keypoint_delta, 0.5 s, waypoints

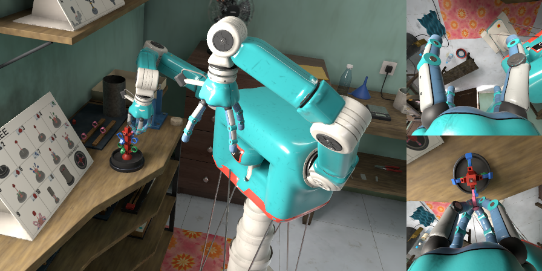R -162 700 1223, -14 98 12, 97 11 21, 2, tips 0 -6 124, 9 0 123, 0 9 124, -7 0 124. L 69 419 759, 0 100 0, -52 0 86, 126, tips 0 73 123, 73 0 123, 0 -73 123, -73 0 123. Base. Camera 1679, 5 49 87, 99 -10 0

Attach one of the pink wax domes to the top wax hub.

R493508503505501502496500500t500507497i494498497m502492496r509500495 L500500500
